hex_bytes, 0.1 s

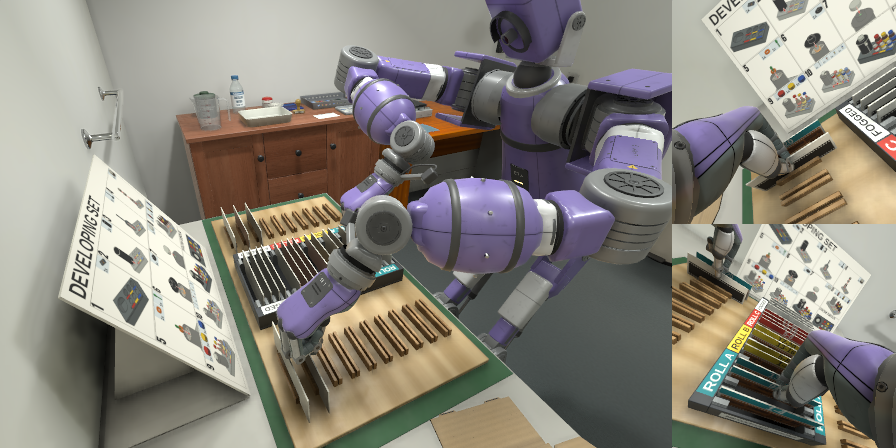R 51 421 623, -2 100 -2, -95 -2 -30, 0, tips 15 36 125, 17 49 125, 7 45 63, -11 44 55. L -41 427 346, 0 100 0, 90 0 44, 0, tips 15 -40 125, 17 -55 126, 6 -43 74, -10 -41 66. Base. Camera 1348, 0 52 85, 100 0 0

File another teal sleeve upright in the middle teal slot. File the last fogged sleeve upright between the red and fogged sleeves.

800800800800800800FFF7F97EF7FB7FB8118008008008008008008008018007F8800800800FFF8067E17EF80281B7F0800800800800800800800800800
